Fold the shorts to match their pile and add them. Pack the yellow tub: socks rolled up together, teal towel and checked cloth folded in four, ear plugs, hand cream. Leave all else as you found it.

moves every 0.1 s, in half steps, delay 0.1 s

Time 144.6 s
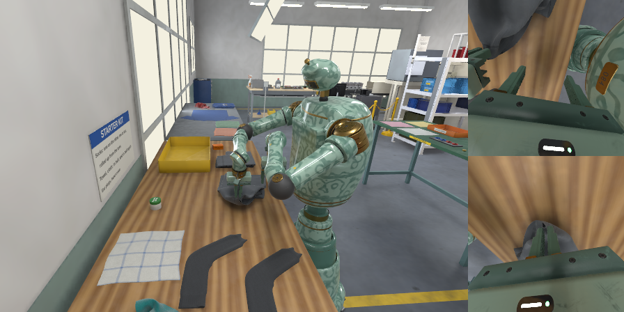C521 R512656522499599517400500491008e520591584 L551634521500600509600500500078e548600447

R502524487507500502500 L505480452494524500500
R502524490507500502500 L506482454494524500492e510484464
R502522490507500502500 L506484454494524500500e511488465
R502520490507500502500 L505486455494522500494e513486464
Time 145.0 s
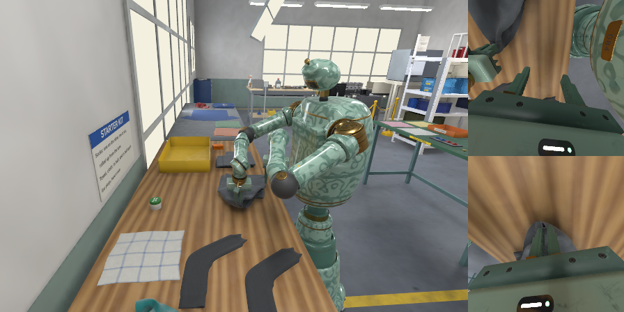C521 R512661519498597523400500491008e522593577 L552630511500600505598501482062e549595439

R502520493506500500500 L503488456494522500500e513486464
R502518493506500500500 L503490456496522501493e517488465
R502518493506500500500 L505492458496520501500e521492464
R500514494506500500500 L506494459496516501500e521494467
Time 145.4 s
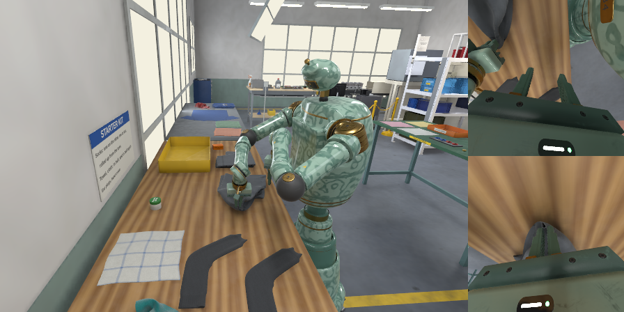C521 R512666517498596528400501491008e524595571 L552627501500600502594501466049e552592431

R502508496 L504496475497510500500
R501504499501500501500
hold
R501498501
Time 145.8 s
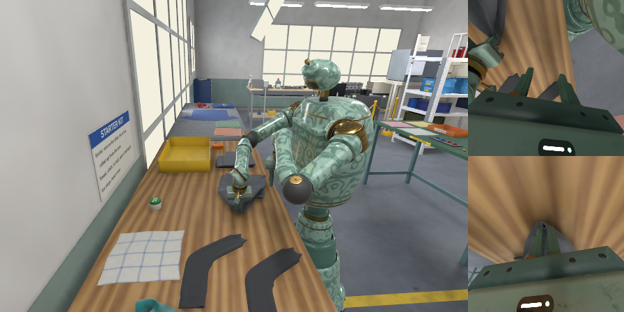C521 R512668516498595531400500491008e525596568 L553626495500600500591500458049e555591426

L500500500
R500498500500500500520
hold
hold
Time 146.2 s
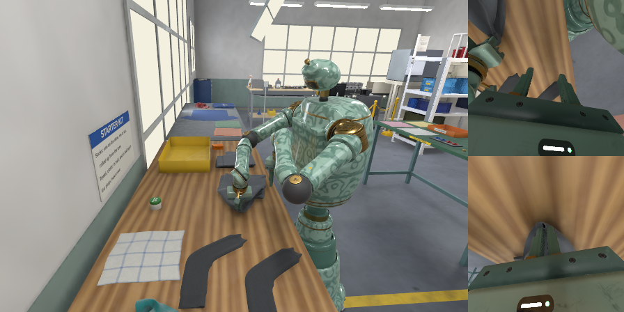C521 R512668516497595531400500491013e525596568 L553627495500600500591500458049e555591426

hold
R500500500500500500511
hold
R503496500500500500505
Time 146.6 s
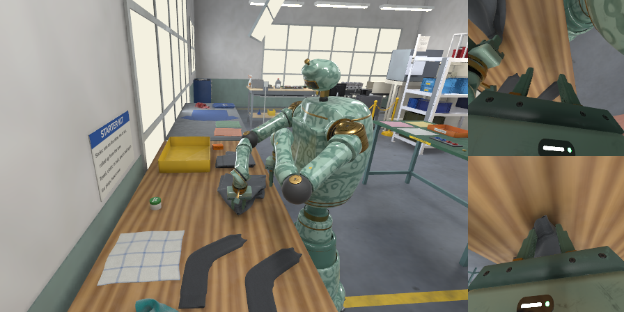C521 R512668516497595531400500491039e525596568 L553627495500600500591500458049e555591426

R503480500
R500460500500500500506
R499444501
R501440501
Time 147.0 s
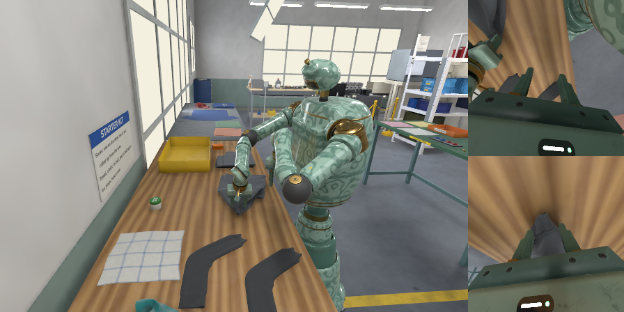C521 R512664516497595531400500491050e524594569 L553627495500600500591500458049e555591426

R501462501
R501486501
hold
hold
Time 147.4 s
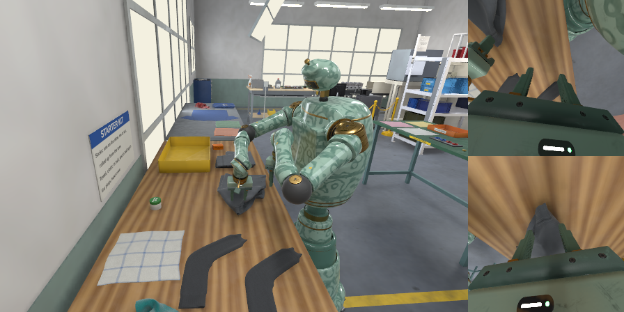C521 R512656516497595531400500491050e522589570 L553627496500600500591500458049e555591426

R506488503496508501500 L495500494500506500504
R512478508490516501505 L489500488500514500500
R515474511490520501500e489492535 L488500487500516500500
R515474511490520501500 L488498487500516500500
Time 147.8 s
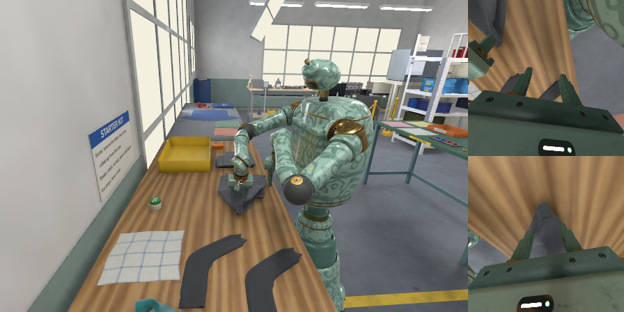C521 R513653517498596527400499497055e520587573 L552627494500600500589500454053e556592425

R515474511490520501500 L487498485500516500500
R514474512490522501500 L487500485500518500500
R515476513489522499500 L485500487500518500500
R516476515489522499500 L482500486500518500504
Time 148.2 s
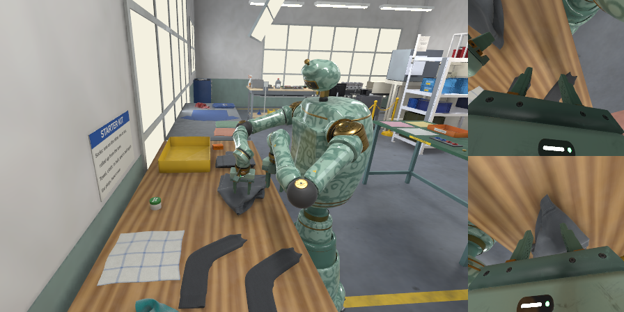C521 R516648519501598520401498513055e518585581 L549627491500600500582500443053e559593423

R516476515487524501500 L482500486500518500500e509494489
R516476515487524501500 L482500486500518500497e506486486
R516478515490526501500 L482500486500516500500
R516480518496526501500 L481500488500514500500
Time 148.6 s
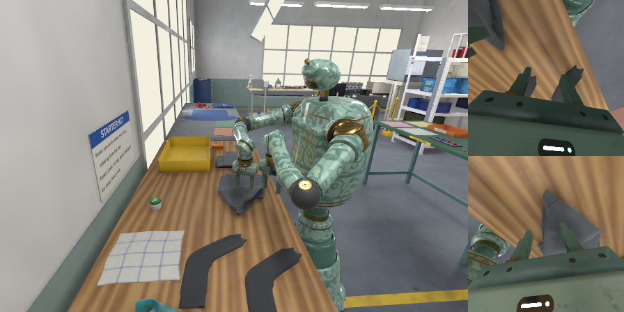C521 R520643523503599510405500530055e517582590 L545627488500600500573500432054e561592421

R516482521499528501500 L481500488500512500500
R516482521499530501500 L481500488500512500500
R517480522497530500500 L481500488500512503500
R517480522497528500500 L479500489500512503500
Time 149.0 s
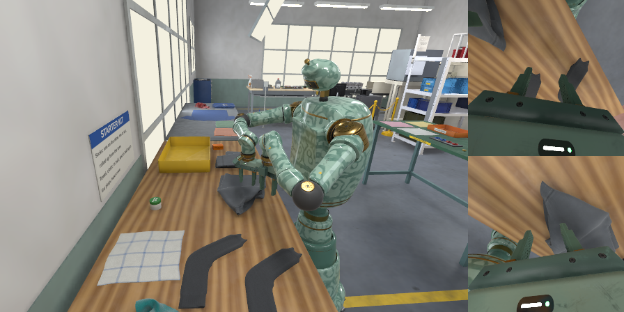C521 R523639527503600506413499550055e516578595 L540627485501600500566499425054e562593420

R517482522499528501500 L479502489500512500500
R516484523499528501500e500486524 L479502489500510500500
R514484525499528501500e502490526 L479502489500510500500e502498496
R515486522499526501500 L481502491500510500500e500494497
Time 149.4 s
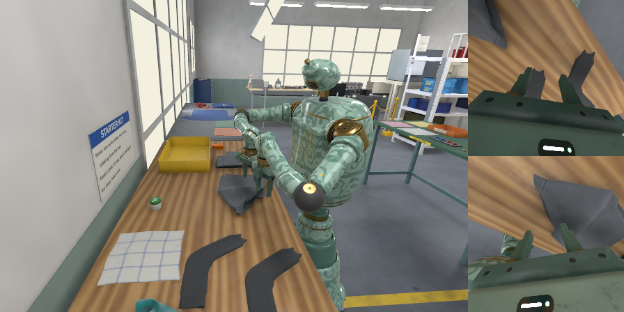C521 R527635532502600504426499568055e515574601 L536627482500600500559500419054e563594419

R515486522499526501500 L479502492500510500500
R515488522499526501500 L481504491500510500500
R513490523499524501500 L482502492499510501500
R512490522499524501500 L480502493500510503500
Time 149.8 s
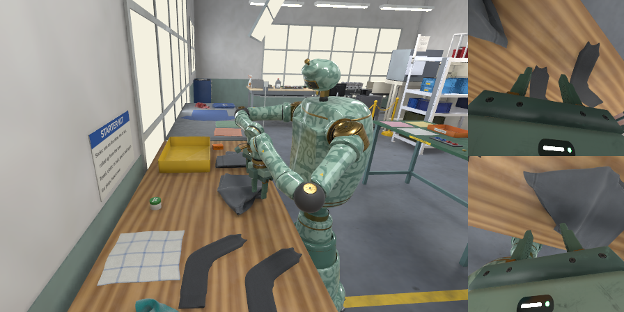C521 R530632537501600502442499581055e516571607 L531628480501600500552500415054e563594419

R512490522499524501500 L480502493501510501500
R513492520500522500500 L483502494500510500500
R512494522500520500500 L483502494500508500500
R510496520499520501500 L483502496500508500500
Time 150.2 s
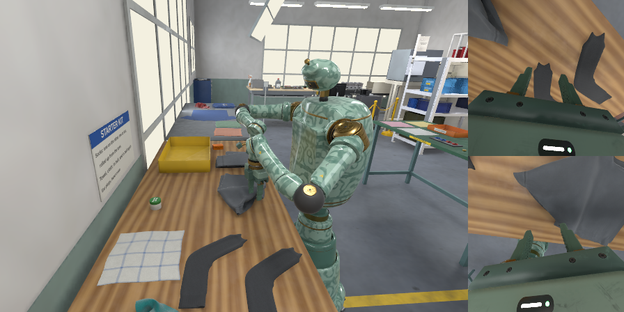C521 R532630541500600501457500590055e517568612 L527629479500600500546500411054e563596420

R508496512499512501500 L490502498
R503498503500504500500
R500500500
hold
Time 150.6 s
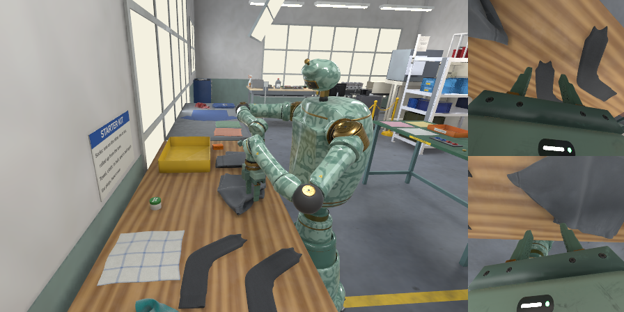C521 R534629544500600500466500594055e518566614 L524629478500600500543500409054e563596421

hold
B500497498
B499490495
B498483492
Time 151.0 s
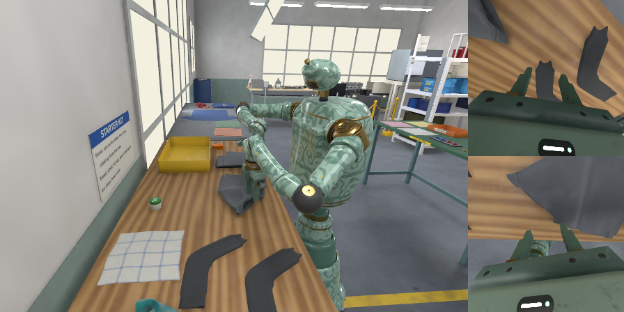C521 R533629544500600500466500594055e518567615 L524629478500600500542500409054e563596422

B498476488
B497469484
B496463482
B496458479
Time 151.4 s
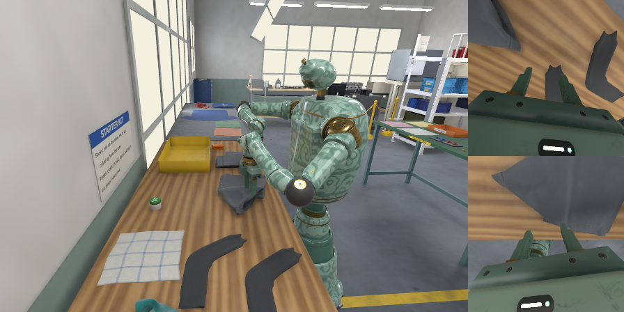C521 R533629557500600500469500595055e520567628 L522629492500600500539500408054e558597434

B495453476
B494449475
B494446474
B494444472
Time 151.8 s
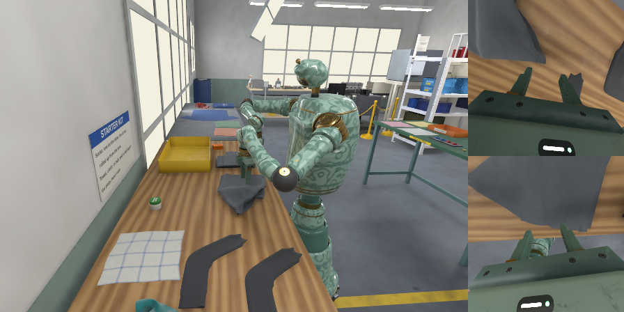C521 R534629583500600500476500597055e526567655 L518629518500600500533500406054e551596458

B494443471
B493443472
B493444472
B494446473
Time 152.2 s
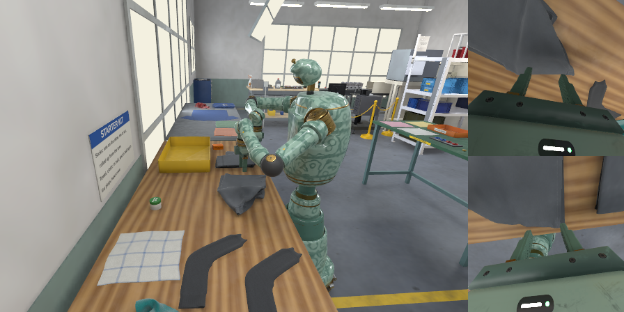C521 R538629615500600500484500599055e536567687 L517629552500600500525500403054e544596488

B495449475
B495452476
B495456478
B496462481
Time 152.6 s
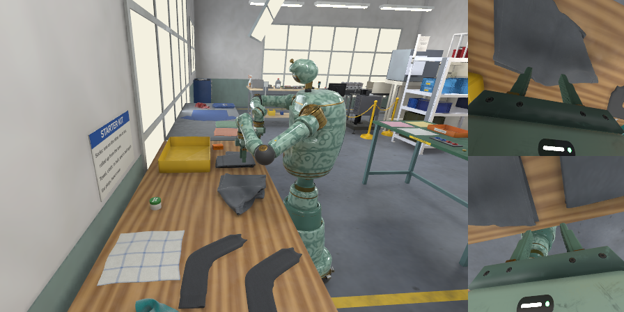C521 R544629643500600500492500600055e547567715 L517629582500600500517500401054e539596517

B497468484
B498475488
B498482491
B499488494
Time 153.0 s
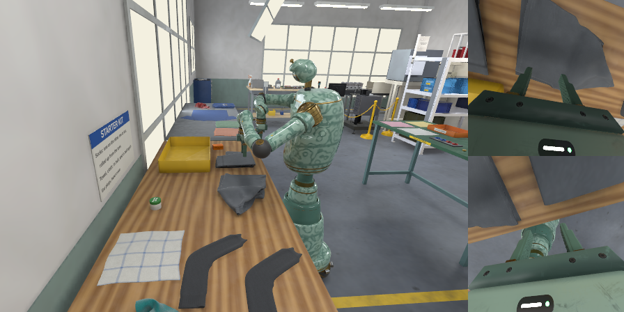C521 R549629661500600500497500600055e556567733 L519629601500600500512500401054e538596535

hold
hold
hold
hold
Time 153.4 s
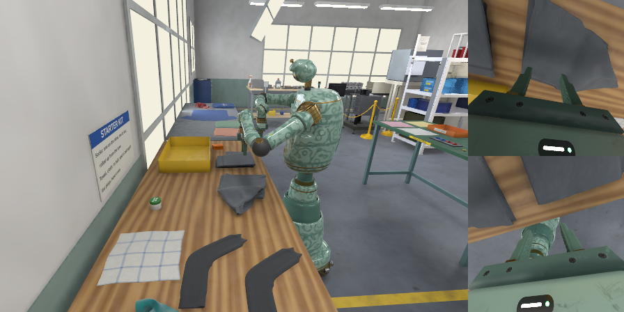C521 R550629665500600500498500600055e558567737 L520629605500600500511500401054e538596539

hold
hold
hold
R500500494 L499502501500500500504
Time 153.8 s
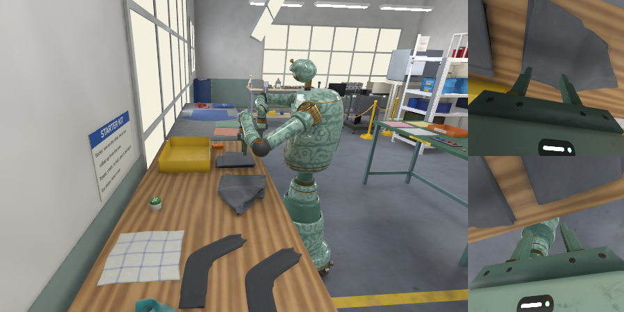C521 R550629665500600500498500600055e557567736 L520629605500600500511500401054e538596539

R498510472 L482510516e491496517
R497522449497498500500 L465520530497500500497e483500535
R494528437494496500500 L456528535496502501500
R494532435494496500504 L456532535496502501500
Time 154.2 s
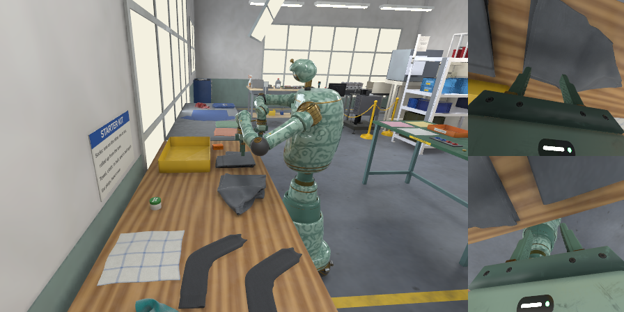C521 R549632659500600500497500600055e554569731 L516632608501600499511499401056e536596542

R497536435494496500500 L459536535496500501500
R497540438496496501497 L460542534496500501500
R497546440494496500500 L460546531496502501500
R497550443494498500500e496556455 L463550528497502503504
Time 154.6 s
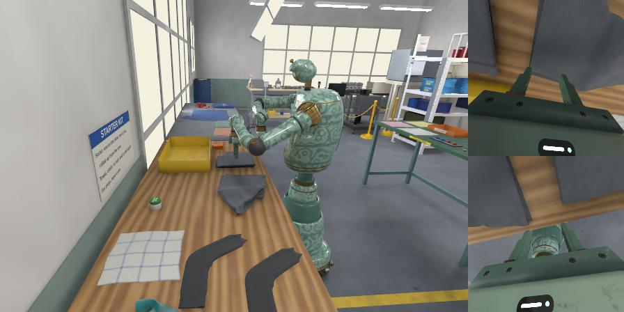C521 R548640645500600497494503600057e549576719 L507640616501600495510495401056e534601554

R498554448493498501500e503558462 L468554524497502503500
R501556453493496501500e507554466 L474556519497502503500
R502558463 L480556513497500503500
R503558470 L484558509
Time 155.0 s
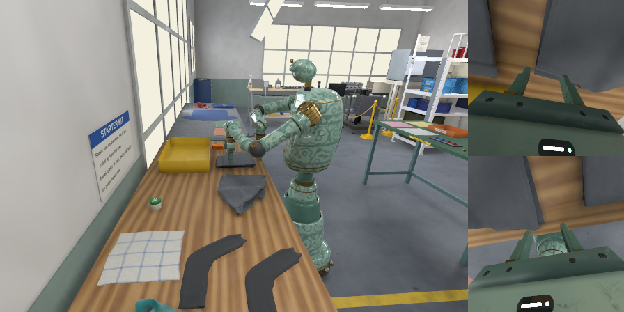C521 R547652634501600493492507599056e549587710 L499652621502600492509492401060e537608565

R502558476499498501504 L486560505
R502560479 L488562505500502503503
R502562485499500501497 L493560504
R501558489 L494556503501500501494
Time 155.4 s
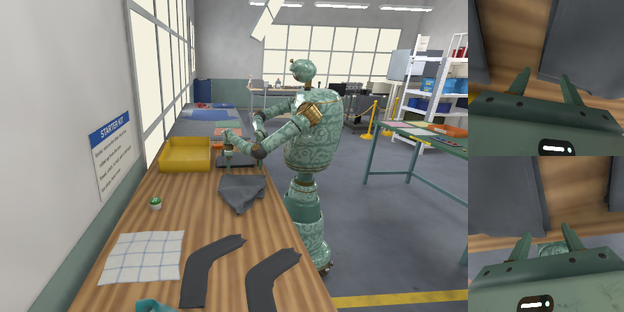C521 R548665628501600492490508599060e551596704 L496665622501600491509491401063e540613570

R500534494 L497536500
R501510499
hold
hold
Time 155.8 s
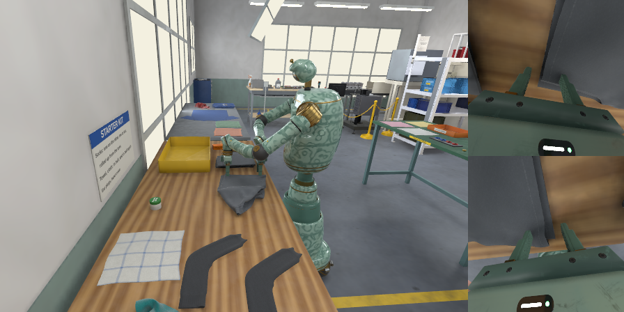C521 R548673626501600492491508599057e554601702 L495673622501600492509492401057e542615572

hold
hold
R501502499 L500502500
R501508499 L500508500
R500512500 L500514500
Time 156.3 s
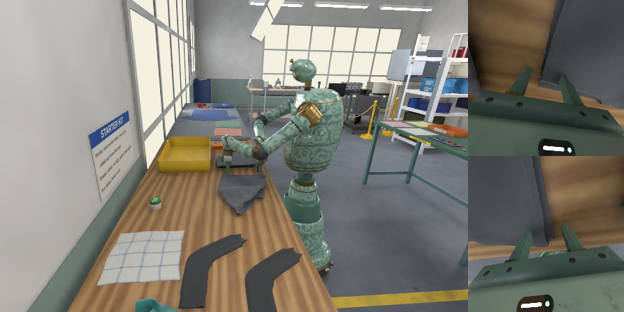C521 R548673627501600492491508599057e554602702 L495673622501600492509492401057e542615572

R500514500 L501514499
R501510499 L503512500
R501506499 L500508500
R501506499 L500506500
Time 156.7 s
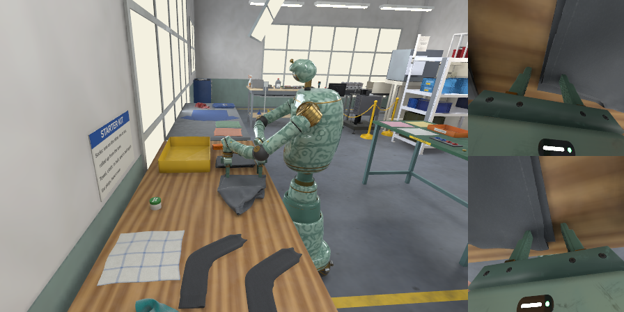C521 R548676626501600492491508599057e555603701 L496676622501600492509492401057e542615573

R500506500 L500506500
R499504499
R499504499
hold
